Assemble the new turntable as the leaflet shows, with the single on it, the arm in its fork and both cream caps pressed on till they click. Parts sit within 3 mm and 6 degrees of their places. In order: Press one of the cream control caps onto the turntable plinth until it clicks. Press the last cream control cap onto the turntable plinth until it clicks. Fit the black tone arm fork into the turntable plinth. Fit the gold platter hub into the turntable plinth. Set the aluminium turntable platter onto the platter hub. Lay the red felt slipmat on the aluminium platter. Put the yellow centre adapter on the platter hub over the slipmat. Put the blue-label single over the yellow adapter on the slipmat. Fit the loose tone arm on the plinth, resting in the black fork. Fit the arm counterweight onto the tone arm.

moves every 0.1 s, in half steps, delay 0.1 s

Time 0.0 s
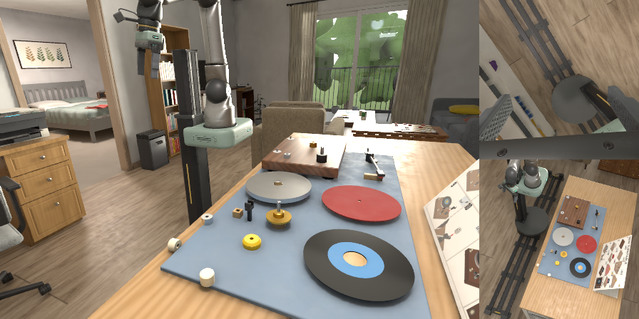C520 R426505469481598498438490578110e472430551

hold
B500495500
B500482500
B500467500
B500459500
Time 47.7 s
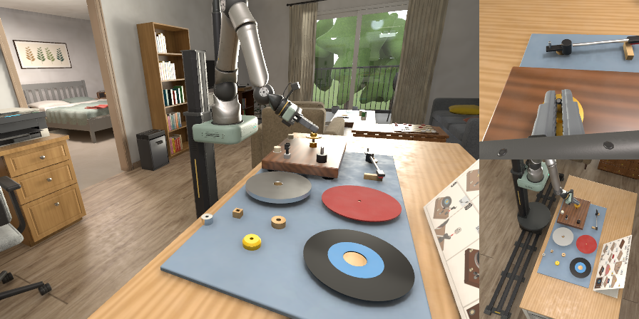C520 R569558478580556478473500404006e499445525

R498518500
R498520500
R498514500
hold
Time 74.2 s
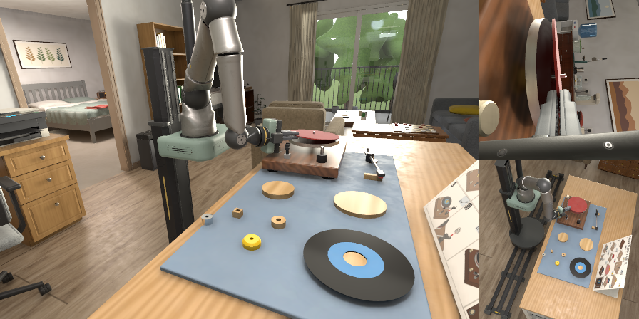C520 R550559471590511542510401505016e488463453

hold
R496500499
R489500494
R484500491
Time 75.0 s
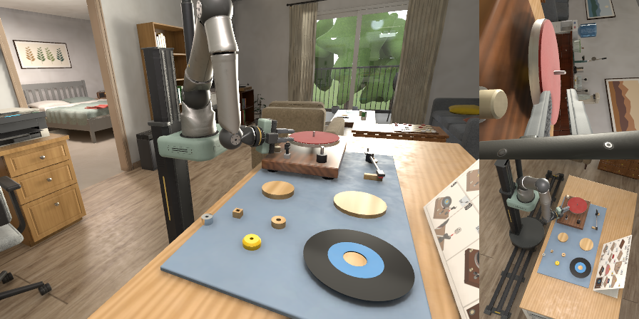C520 R543557468590511541510401505017e484461452

R491494496
hold
hold
R495486485506506499500
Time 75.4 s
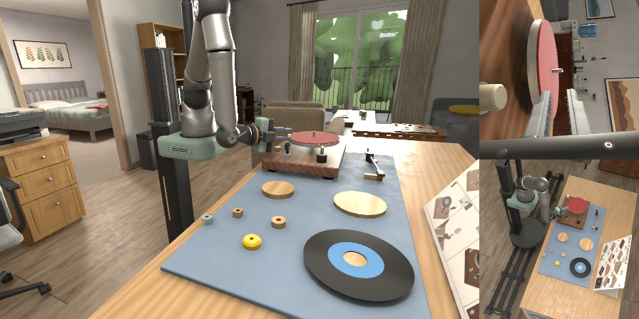C520 R543557468590511542510401505017e483461453

R489472467514512499500
R478462443519516502500
R472458422521518502500
R469464416523520502500
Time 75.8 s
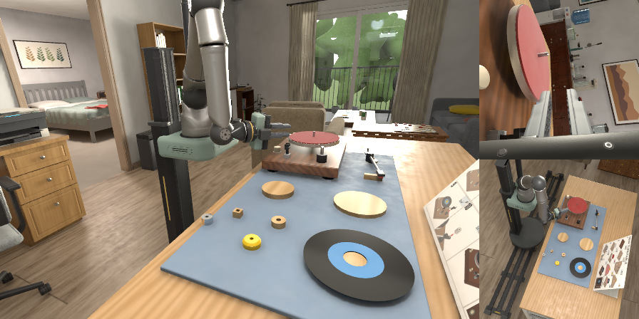C520 R538549456594507532511401490017e477457455

R472476422523520502505
R480486441523520502500
R487492456525522501504
R489496464527524501500
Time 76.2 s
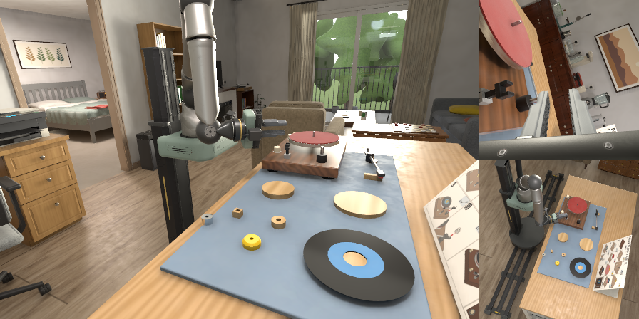C520 R534545442598504518509405471026e472456454

R486496462527524501504
R485496458527524503500
R485498454527524503503
R482498451527524503500
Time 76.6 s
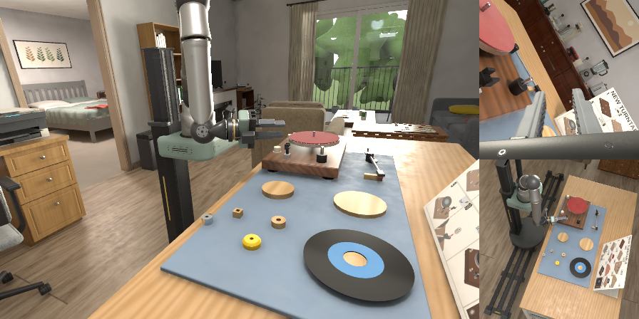C520 R530545433600504500503413450033e469455454

R481500447527524503504
R479502445527524503500
R476502442527524501504
R476502440527524501500
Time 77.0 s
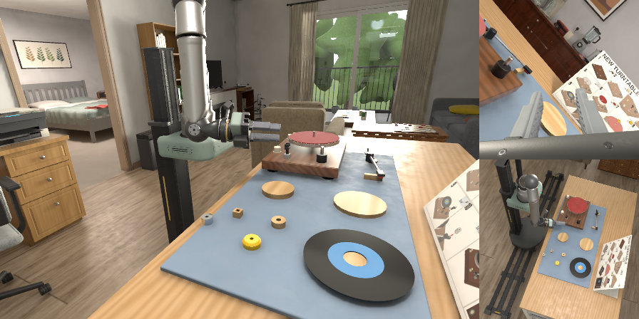C520 R526545420598507483494426433041e466454455

R478502439525524503504
R476502440525524503500
R476502442527524503503
R476502442527524503500
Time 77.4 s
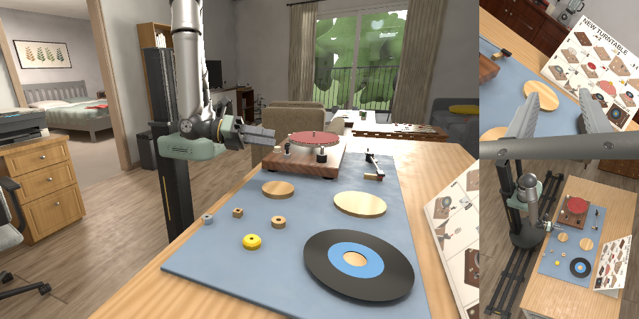C520 R520545407594514468482441422048e465452457

R476502442527524503504
R476504444527524503500
R477506447527526503504
R478508451527526503500
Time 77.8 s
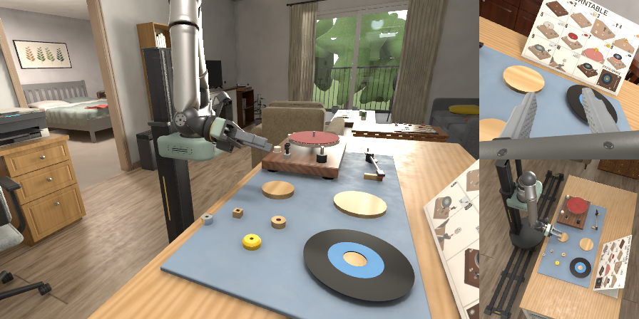C520 R515546394586524455467458416056e464450459

R479506455527524503504
R481508457525524503500
R482510459525524503503
R482510461527524503500
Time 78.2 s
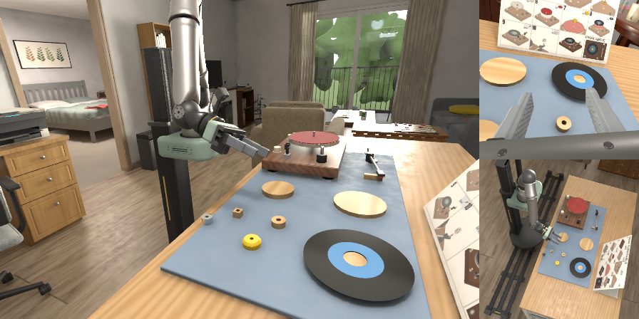C520 R510549384575537445450477416063e464449461

R480512461527522503500
R472524442523520504500
R464538422521518502500
R467554425523520502500
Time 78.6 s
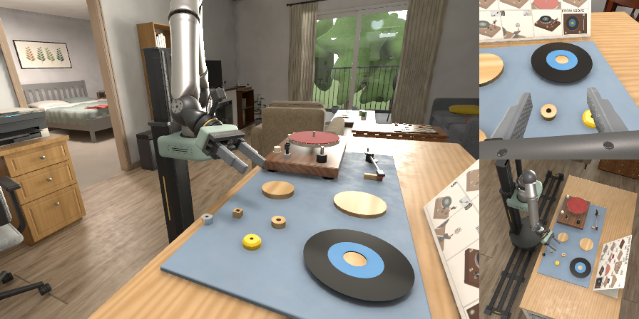C520 R505554372567547443440489421063e464452457

R474560440523522504500
R484556458519518502500
R490548469515514501500
R498542478
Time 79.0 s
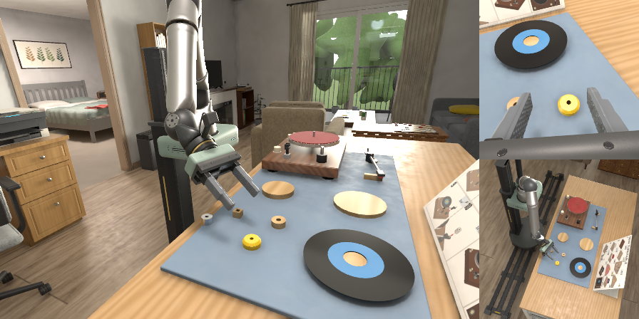C520 R500566361558557442430500429063e465460449

R505536483
R504522489
hold
hold
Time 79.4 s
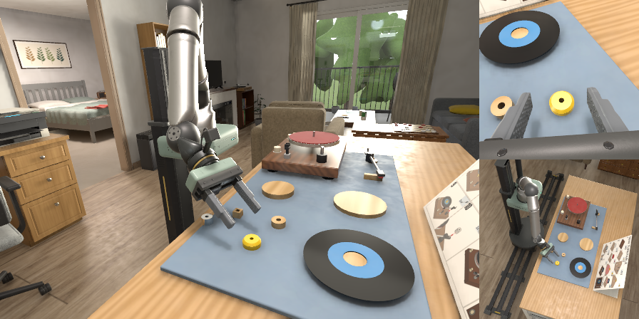C520 R501571358558557442429500429063e466464445

R505516495500500500493
R510530488500502500488
R512532487
R508526490
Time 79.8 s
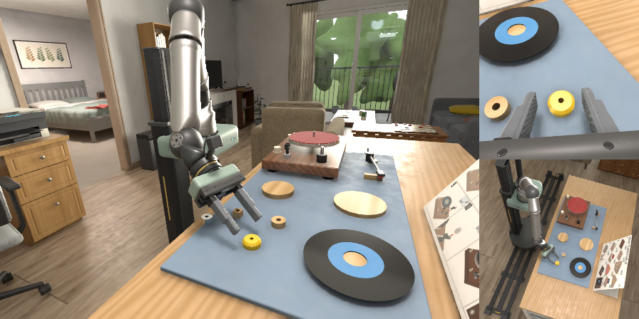C520 R503576357557557441429500430051e467468442

R506522491
R507520493
R507516493
R507516495
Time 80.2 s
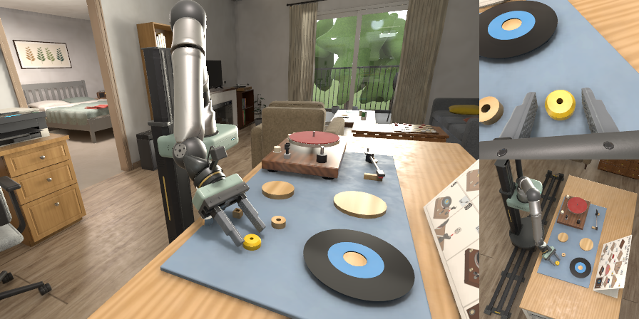C520 R504580355557557441428500430051e469472439

R505510497
hold
hold
R498500500502500500490
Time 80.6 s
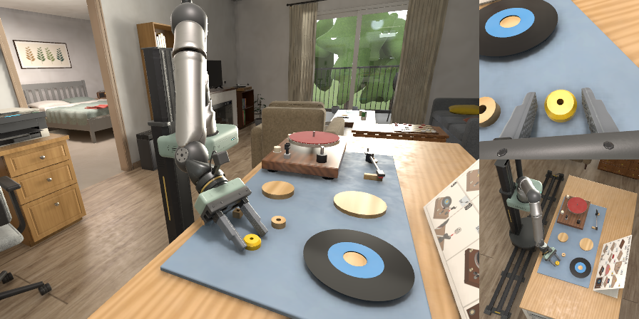C520 R505582354557557441429500430051e469473439

hold
hold
hold
R500500500500500502460
hold
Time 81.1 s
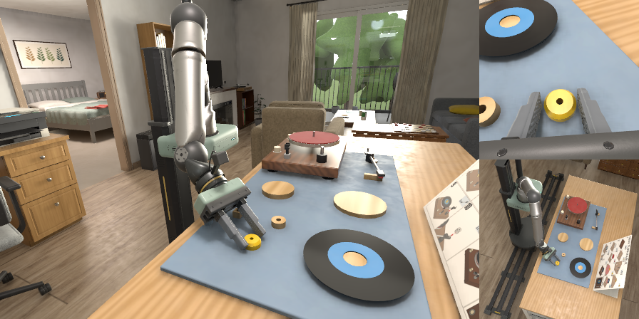C520 R505582354557558442428500430036e469473439

hold
hold
R502478500
R502456502
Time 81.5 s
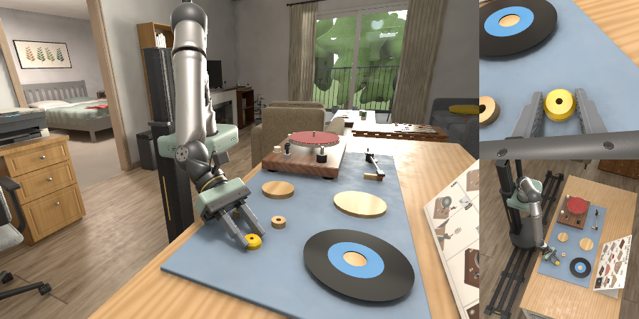C520 R505580354557558442428500430036e469471440

R507444517500494500500
R517442533500490500500
R529436551500486500500
R538428566500482500500
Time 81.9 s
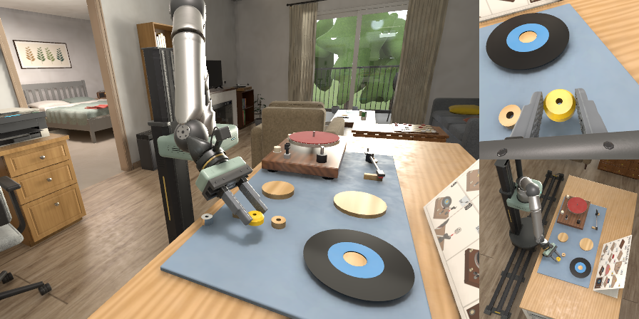C520 R509567361561558445433500426036e468461448

R539428572500480500500
R542432577500480500500
R545442583502480500500
R546454587502482500500
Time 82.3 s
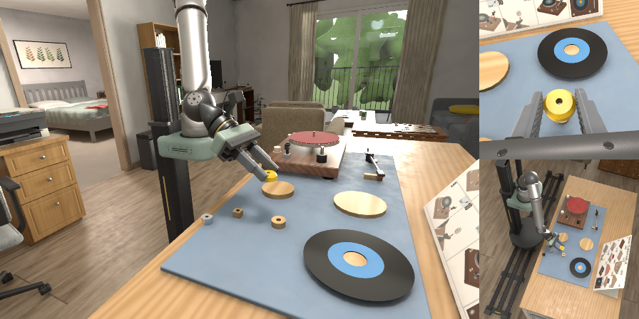C520 R518552378568558455445500417036e467448462

R548466588500478498500
R549474590500470498500
R547484595502466500500
R551490600502466500500
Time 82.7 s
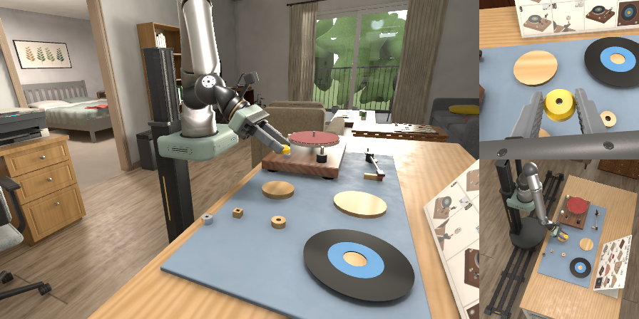C520 R528546399576558470463500407036e468442472

R553494602500468500500
R553498600500468500500
R551500600500470500500
R551500600500472500500
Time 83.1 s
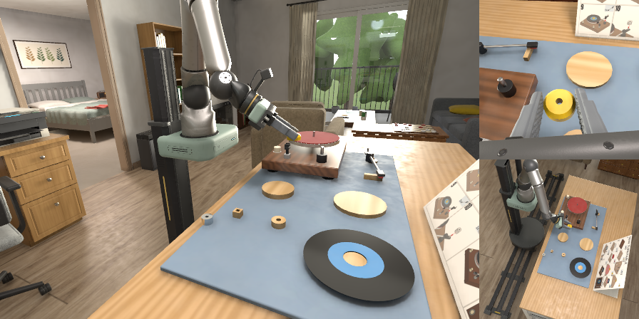C520 R540545421581558488486500401036e470439478

R551500602502472500500
R549500602502470500500
R549500600500470500500
R549500600500472500500
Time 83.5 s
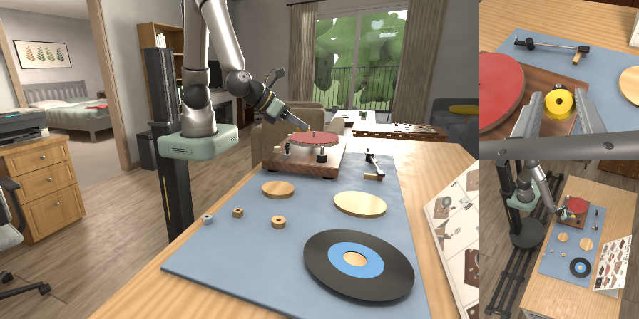C520 R552545447581558509511500401036e472438483

R549500600500472500500
R547500601500472500500
R545500595502470500500
R540502586502470500500
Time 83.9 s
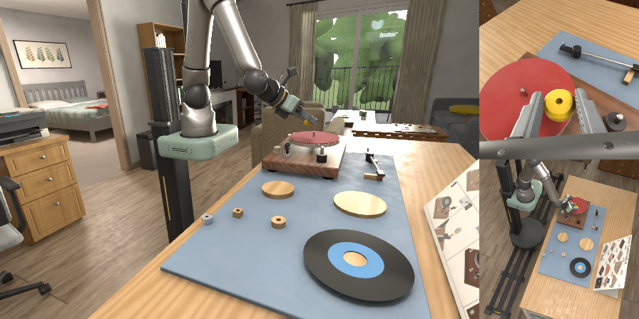C520 R562545466578558524530500404036e476437486

R532506567500476500500
R525508552500484500500
R517518535e513510485
R511528524500498500500
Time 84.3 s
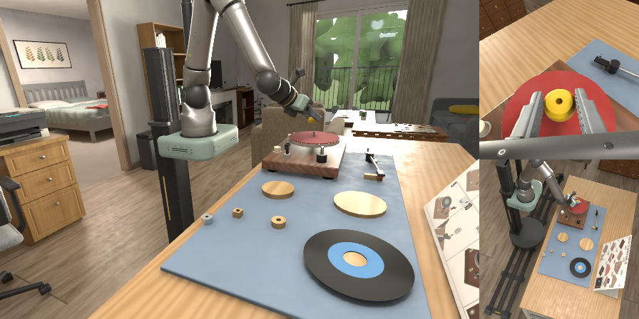C520 R567547478574558534542500409036e480439485

R505520513
hold
hold
hold
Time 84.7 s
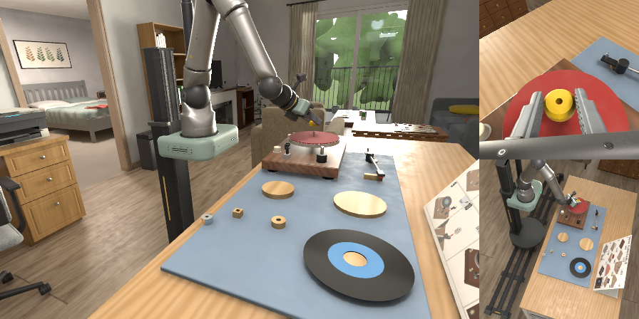C520 R568550480574558534542500409036e482440483

R502516498
R501530496
R501528496
R500520498
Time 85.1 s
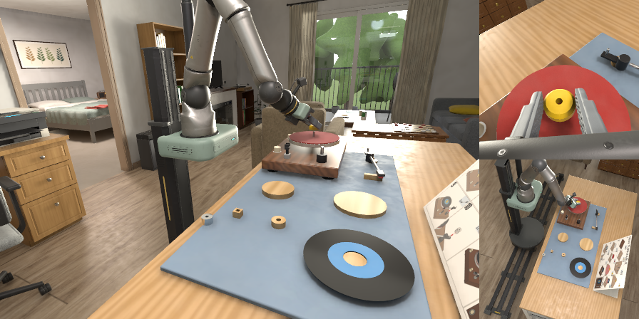C520 R568555480574558535542501409036e484442480

R500518500
R500520500
R500522500
R500522500
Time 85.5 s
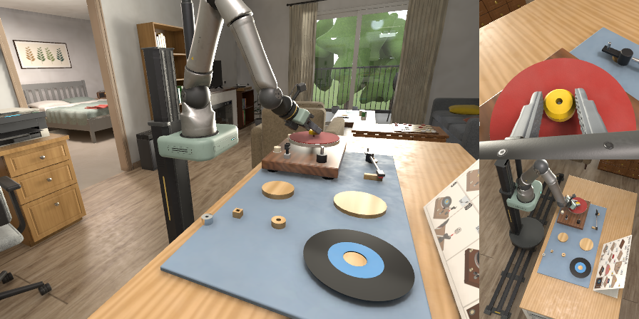C520 R568559480574558535542501409036e487445476

R500514500
hold
hold
R500500500500502500513
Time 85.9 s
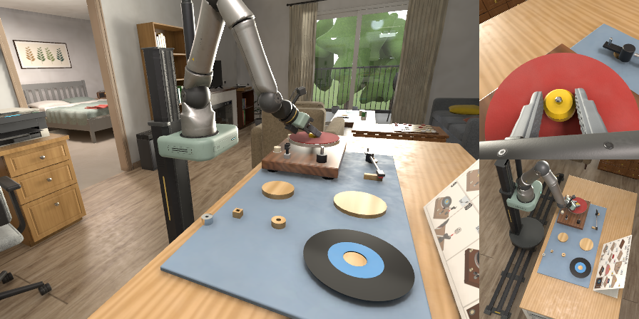C520 R568561480574558535542500409036e488446475

hold
R500498500
hold
hold
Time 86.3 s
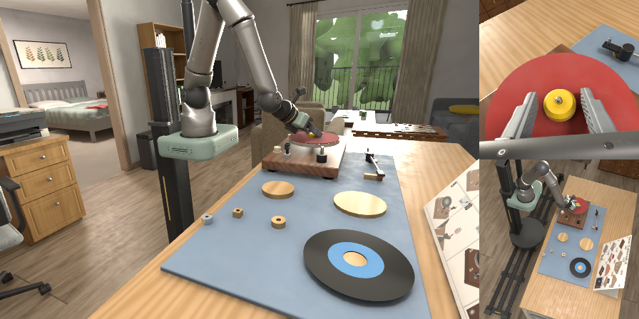C520 R568561480574558534541500409049e488446475

hold
R491480494
R481458485
R478440470496498499500
R480436453489496498500
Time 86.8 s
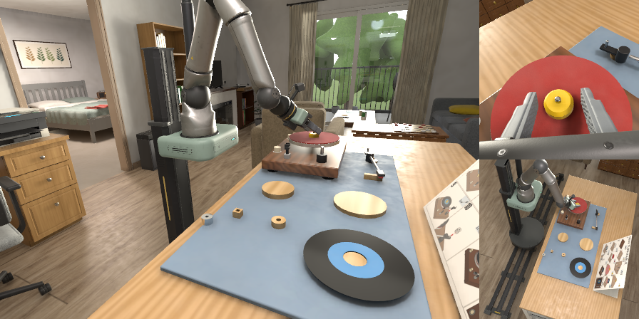C520 R565554477574558534541500409049e482441481

R484448428489496498500
R486468409490496500494
R490484408483494497500
R490492418475490495490
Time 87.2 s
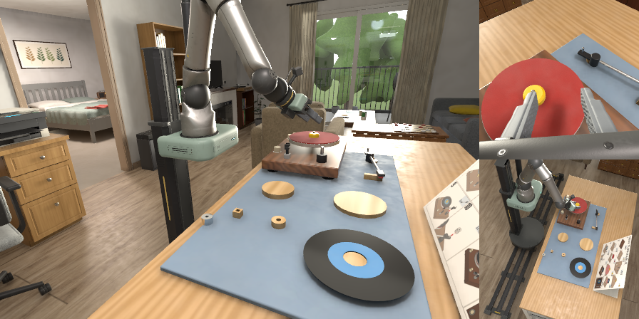C520 R562545460574560531544491411043e477439482

R489498414469490496500
R489500404467490496494
R487498396469490496500
R489500394473490495495
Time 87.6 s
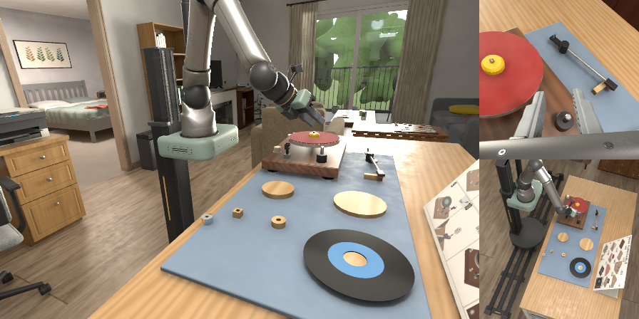C520 R559544440574564522551469419031e477442476

R489502392473492495500
R487502394473492495494
R487500394473492495500
R487500394471492496495
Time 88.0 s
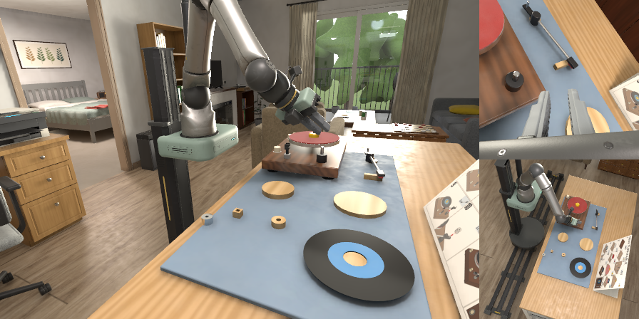C520 R556544416575565514555452432020e478448466

R487500394471492496500
R487500393473492495494
R487502394473492495500
R487504396469490496492
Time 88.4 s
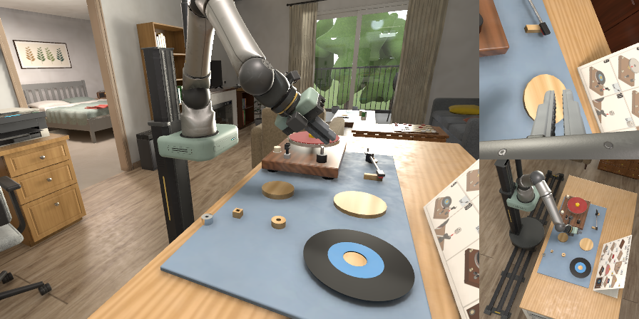C520 R554544393576565505557437448008e478456456

R491506402466490495500
R491512406468490494500
R490520410473492495500
R488528411479496496500
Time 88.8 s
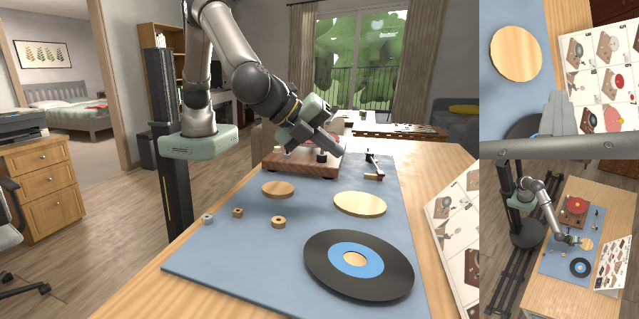C520 R551546371578562497558425469000e477467445

R491542412483496497500
R491556414485496497500
R491568424483496497500
R493574436483496497500
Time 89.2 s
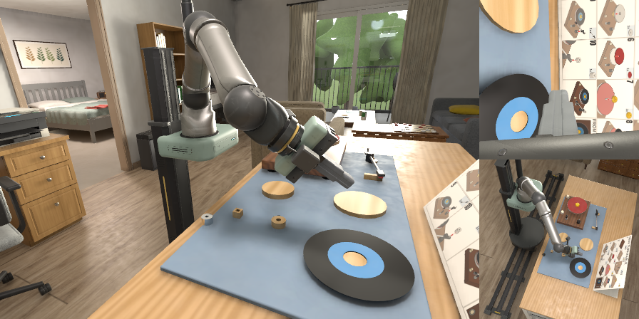C520 R549557351580560492558420482000e477486433

R500568449485496497500
R502560461489498498500
R505550475494500499500
R507542486
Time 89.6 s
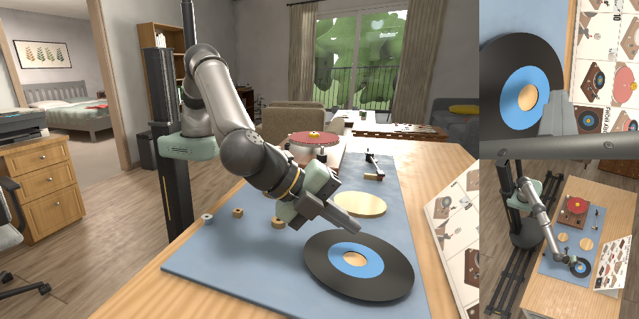C520 R548571341581558489557418491000e477503427

R507524495
hold
hold
hold
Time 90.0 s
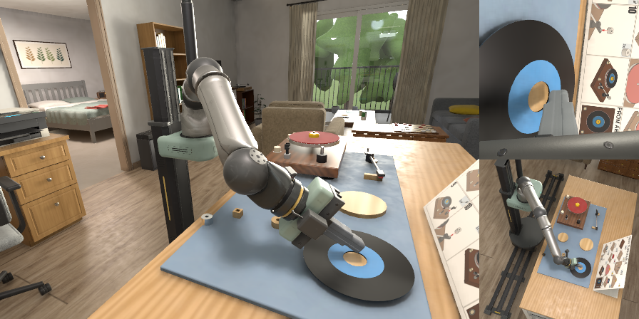C520 R550575340581558488557418492000e478506427

R500510500
R500518500
R500522500
R500518502500500498500
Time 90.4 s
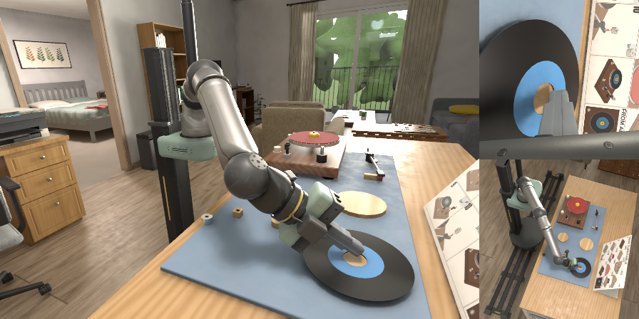C520 R550578340581558488557418492000e478508426

R509510515
R520504527
R525500536
R525500536
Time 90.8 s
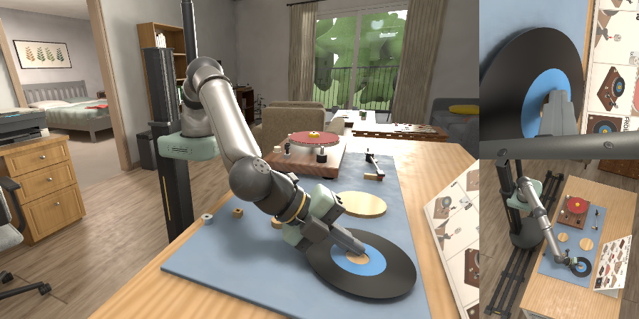C520 R553580345581557488556418492000e478504427

R526498538
R526500538
R523500532
R520500527
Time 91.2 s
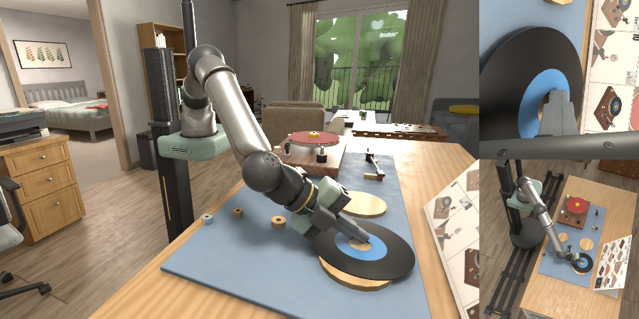C520 R558580353581557488556418492000e479497429

R511500516
R503496505
R500478498
R493460495500500498519
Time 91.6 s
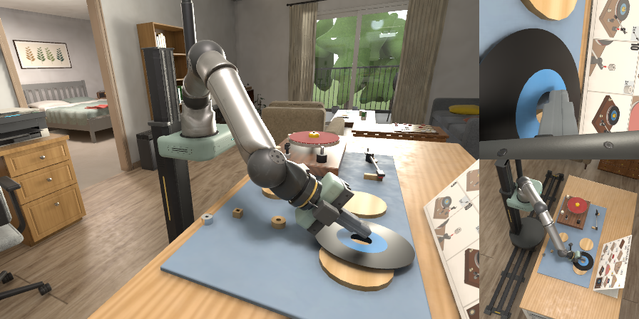C520 R560578355581557488556418492000e480495430

R467452496498500490500
R438454498498500480540
R418458500496500472530
R415464503496500468540
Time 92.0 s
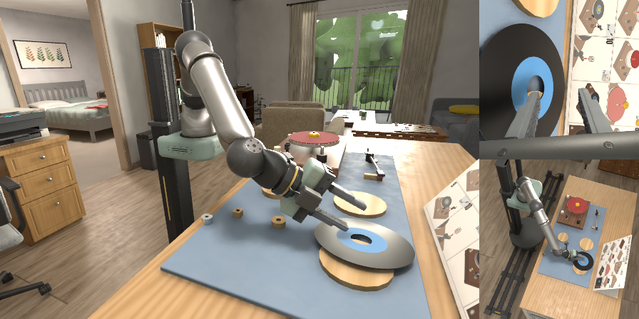C520 R546567354590542486542409494064e466489430

R425472505496498468500
R442482505496498470531
R466500505497500476500
R482514504498500482500
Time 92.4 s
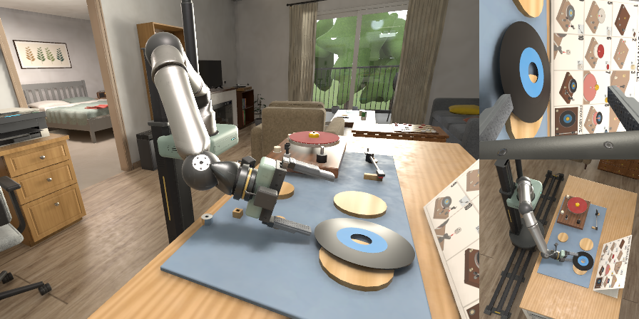C520 R535564355596525486524403496110e451492428

R494514501
hold
hold
R500502500500500500500
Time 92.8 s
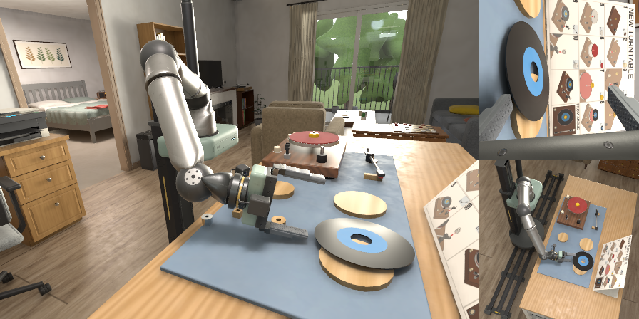C520 R534565356597521486521402497110e450495427

R500502500
R500502502500500498500
R503508504499500494500
R503514505498500490500
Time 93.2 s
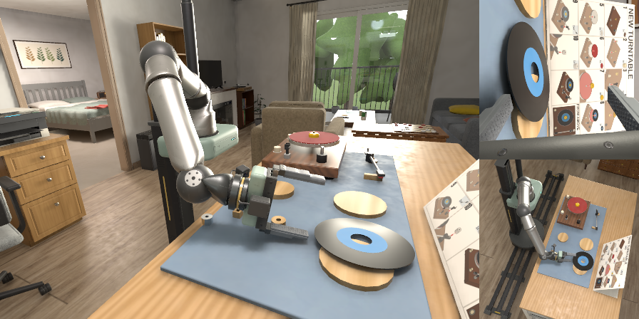C520 R535567356597518486518402498110e449496427

R507512503498500490500
R510508500499500494500
R516502497
R520502496
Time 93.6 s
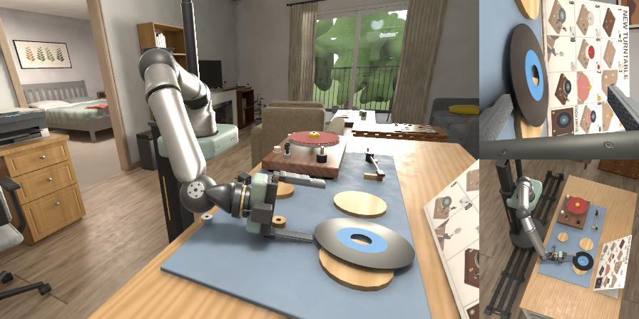C520 R537568356598514485514401498110e449500426

R522502498
R520502498500500500480
R514504499500500502500
R506506499501500506460
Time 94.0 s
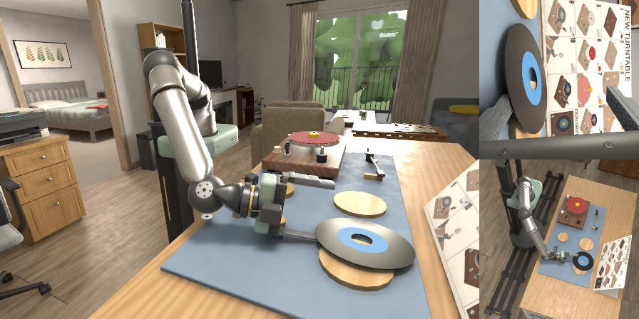C520 R541569356598515486515401498090e452501425

R502504498500500508475
R502506500500500510471
R502508500502500510500
R502506500502500510472
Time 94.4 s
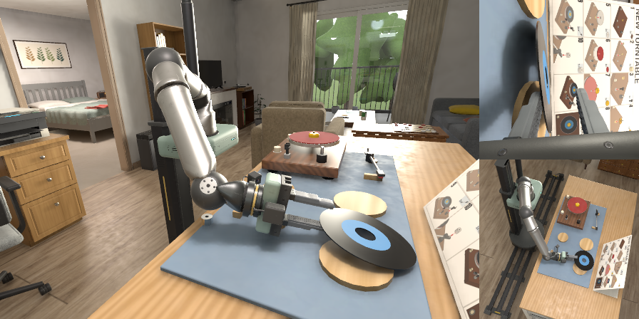C520 R541570356597522486522402497039e454499426

R502506500502500512500
R502506500502500510500
R500504500501500506500
R500502500
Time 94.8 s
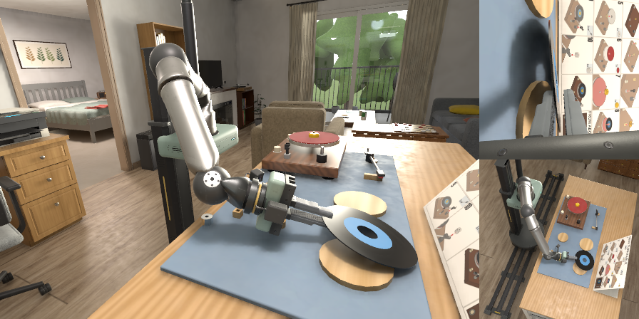C520 R541571355595529486528404496011e456496426

hold
R500500500500500500489
hold
hold
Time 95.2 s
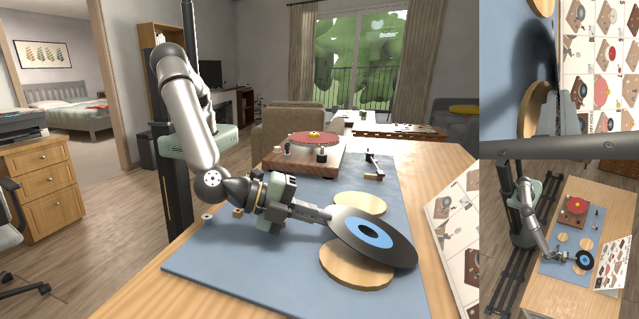C520 R541571355595529486529404496001e456496426

hold
hold
hold
R502486500498500492500
R502468500497500484500
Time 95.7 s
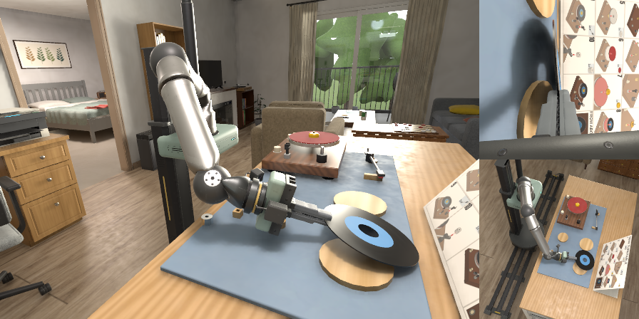C520 R541570355595526486526404496001e455497426

R501452506497500476500
R502438518497498474500
R502432540499494484500
R505430564499492494500
